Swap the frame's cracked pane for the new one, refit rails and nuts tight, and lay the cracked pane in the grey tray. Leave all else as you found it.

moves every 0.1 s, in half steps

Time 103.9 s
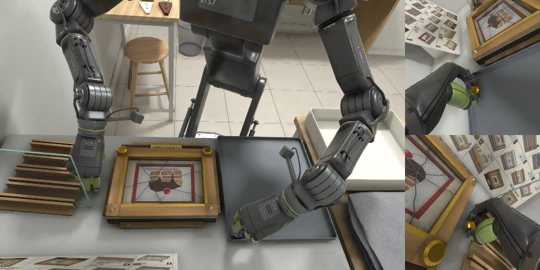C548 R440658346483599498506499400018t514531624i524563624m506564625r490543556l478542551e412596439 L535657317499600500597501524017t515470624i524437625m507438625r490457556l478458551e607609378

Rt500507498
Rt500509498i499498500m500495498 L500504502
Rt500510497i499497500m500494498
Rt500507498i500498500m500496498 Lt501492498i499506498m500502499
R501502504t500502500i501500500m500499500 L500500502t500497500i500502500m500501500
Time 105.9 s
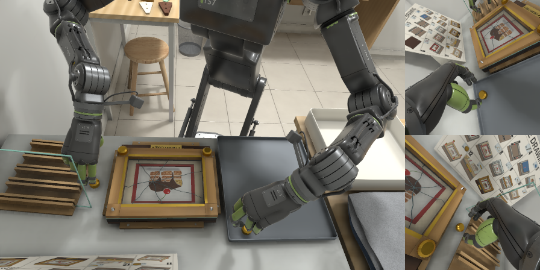C548 R440646346484599498505499400040t515520624i523575625m506574625r490540566l478540559e410591439 L535644318499600500598501522040t515481625i523426625m507426625r490460566l478460559e609605376

R514488522499510496500l501499501 L478488553500528500500
R520488529499514494500e496500509 L468490574500540500500
R523488536500518490500 L459490592500550500500
R526490540500522490500 L453490603500554500500
R529494543498524490500 L450492608500558500500
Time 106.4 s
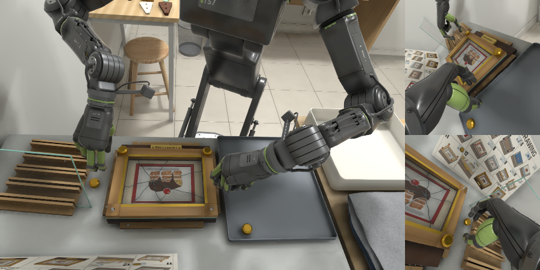C548 R447643355491600500487499401040t515519624i524575625m506574625r490540566l479539560e408592443 L524642342500600499597500477040t515481625i523426625m507426625r490460566l478460559e608606376

R529494543498522490500 L450494608500558500500
R526494540500520490500 L455494601502556500500
R523494536500518492500 L459494590502550500500
R520496529499516494500 L466494574500540500500
R516496521499512494500 L476496556500530500500
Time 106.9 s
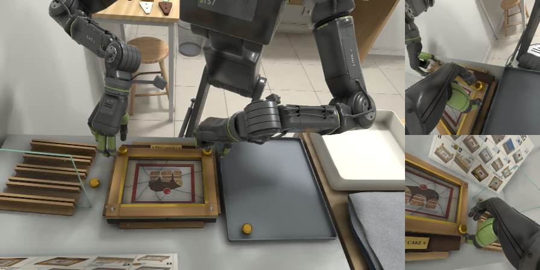C548 R453642365499600499470499405040t515519624i524575625m506574625r490540566l479539560e409596447 L513641365500600499577499436040t515481625i523426625m507426625r490460566l478460559e598610374

R511496512 L488496531500516500500
hold
hold
hold
hold
hold
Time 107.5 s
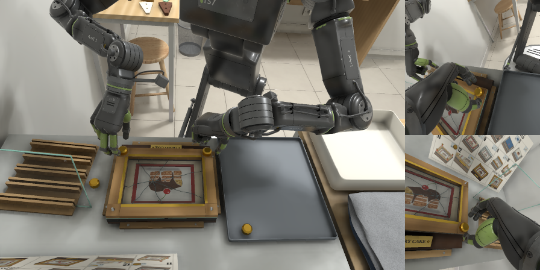C548 R454641366500600499469499405040t515519624i524575625m506574625r490540566l479539560e409597447 L512641368500600500574500433040t515481625i523426625m507426625r490460566l478460559e595610374

Le506484489
Le514468479
Le515460475
L500498502e513460475
Le509470482
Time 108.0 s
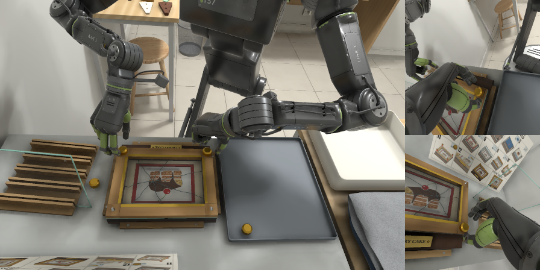C548 R454641365500600499469499405040t515519624i524575625m506574625r490540566l479539560e409597447 L512641368500600499574499433040t515481625i523426625m507426625r490460566l478460559e599602369

hold
L500498502
hold
hold
hold
Re511520502
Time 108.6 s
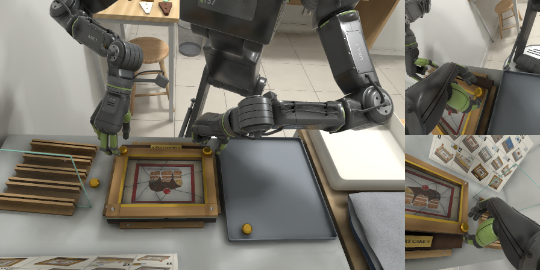C548 R454641365500600499469499405040t515519624i524575625m506574625r490540566l479539560e409597447 L512641368500600500574500433040t515481625i523426625m507426625r490460566l478460559e599601368

R502498502e524544509
Re534556516
Re540556515
R500500502e545556513
Re549556513
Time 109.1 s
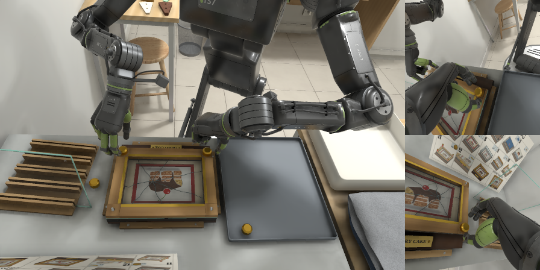C548 R454641365501600499468500405040t515519624i524575625m506574625r490540566l479539560e418611451 L512641368500600500574500433040t515481625i523426625m507426625r490460566l478460559e599601368

Re553554512
Re559552509
R502498502e558546507
R503500504e537526503
Re515508501
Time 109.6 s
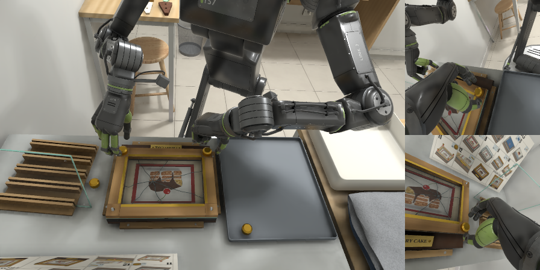C548 R454642366501600499468500405040t515519624i524575625m506574625r490540566l479539560e432623454 L512641368500600500574500433040t515481625i523426625m507426625r490460566l478460559e599601368

hold
hold
hold
R500506502 L500506502
R500514502 L498514500
R500518502502500500500 L496520501
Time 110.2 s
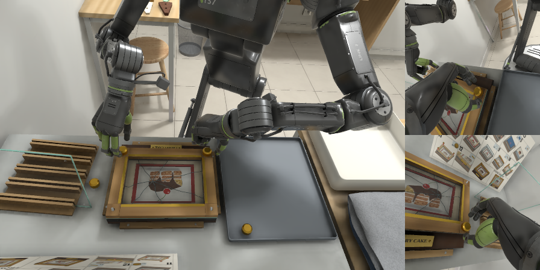C548 R454643366500600499468499405040t515519624i524575625m506574625r490540566l479539560e432623455 L512642368500600500574500433040t515481625i523426625m507426625r490460566l478460559e599601368

R500520502 L496522501502500500500
R500518502 L498520500
R500512502t500506500i500494500m500494500 L498512500t500493500i500506500m499506500
Rt500512500i500488500m500488500 Lt500487500i500512500m499512500
Rt500512500i500488500m500488500 L500500502t500488500i500512500m500512500
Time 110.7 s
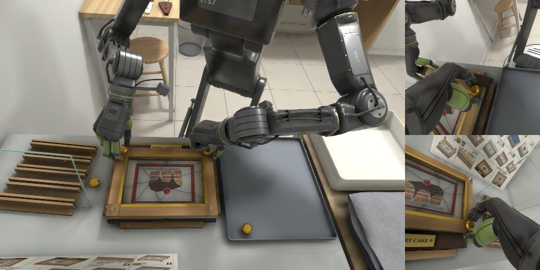C548 R454647366501600500468500405029t515525625i524569625m506568626r490540566l479539560e433624456 L511647367500600501574500433028t515475625i524432626m506432625r490460566l478460559e598603369

Rt500505499i499498499m500498499 Lt501491498i500505499m500504499r500500499
Rt501514496i499494498m500494497r500500498l500500498 Lt502481493i499508497m500507496r500500497l501500498
Rt503526490i498487496m500488495r500500497l500500497 Lt504469487i498514495m499513494
R498498500500492502500t504532486i498483494m499485493l501500497 L500498502500492502500t504468486i498516494m499514493r500500497l501500497
R498498500500454500500r500500497l501501497 L498498502500452500500i497517494m499515493r500500497
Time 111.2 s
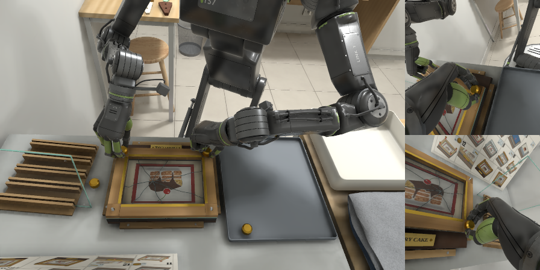C548 R454648366500600500470500404015t515532624i524562625m506562624r490540564l479539557e432624456 L511647367500600501576501435015t514468624i524437625m506437624r490460563l479460557e599603370

R498498500500412500500t503532486i497484495m499486494r500500497 L499498504500412498500t504471487i497515494m500514494r500500497l500500498e554514538
R498498500500394498500i497485495r500500497l500500498 L499498506500396500500t504478492i498512496m500509497r500500497l500500498e545552571
R498498500500392498500r500500497l500500498 L499498504500394500500t504474490i498514496m500511496r500500497l500499498e518580592
R498498500500392498500t502530487i498485495m501488495l500500498 L499498504500392500500t505471488i498515495m500513495l500499498
R498496500499392496500t502527488i498487495m501489495r500501497l500501498 L498498502500392500500m500513494r500499498l500499498e476566576
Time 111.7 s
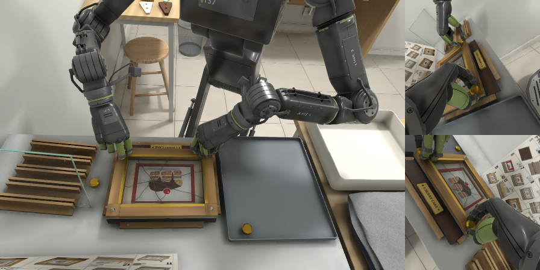C548 R454648366499600501558501419014t516532624i524563625m505561624r491540559l479540553e417611455 L511647368500600501598500521015t514468624i524438625m506438625r491460559l479460553e607616387

R498496500499390496500t501525490i498488496m501490496l500501498 L498498502500390500500t505473489i497514495m499512495l500499498
R500496500500386498500t501523491m501491496 L498498502500386498500t505475490i497512495m499511495r499499498
R500494500500408498500t500521492i498488496r499501499l500501499 L498498502500408498500t505476491i498512496m499510496l500499499
R500494500500456498500t500520493i498489496m500491496r499501499 L500496500500454498500t504477491i498511496m500509496r499499499
Rt500519493l500501499 Lt504476491i498512496r500498499
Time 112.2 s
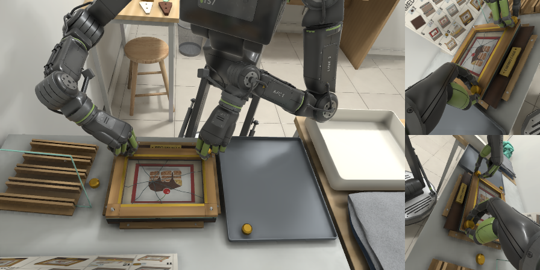C548 R454648365501600500599499488015t516532624i525563625m506562625r490542557l478541551e419604438 L511647368499600501550499586016t515469624i524438625m506439624r490459557l478458551e592630403

Rm500491496r500501499
Rt500520493 Lt504475491
R500496502t500510497i498494498m500495498 L500498502498502500500t502487496i499506498m500505498
R503500504500502502500t501500500i500499500m499500500r500499500 L500500502498504500500t499500500i499500500m499500500r500501500
R503500504500530502500t500498500i500502500m500502500 L500500502500530500500t500502500i500498500m500498500
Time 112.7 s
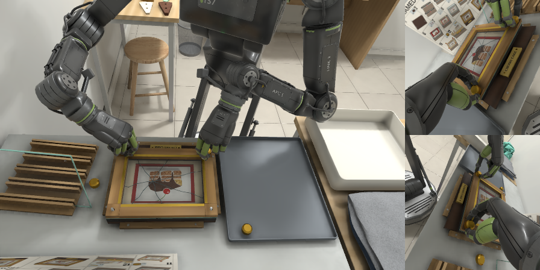C548 R454648365500600500599500488016t515531624i525563625m505562625r490542556l478542551e419604438 L511647368499600500551500586017t515470624i523437625m506438625r490458556l478458551e593630403

R500500502500576502500t500497500i500504500m500504500 L500500502500576498500t500504500i500496500m500496500
R500498502500604502500t500494500i500507500m500507500r500499502l500499502 L502498502500606500500t500506500i500494500m501493500r500501502l500501501
R505498503500612500500t500494500i499507500m500506500r500499504l500499503e515552575 L502498502500614502500i500493500m500493500r500501506l501502505
R505498503500612500500t500496500r500501505l501498506e545570561 L502498500500612502500t500503500i500497500m500497501l500501503
R502500502500612500500i499500500m501501500r500500506l500499504 L504496497500610502500l501502503e501446431
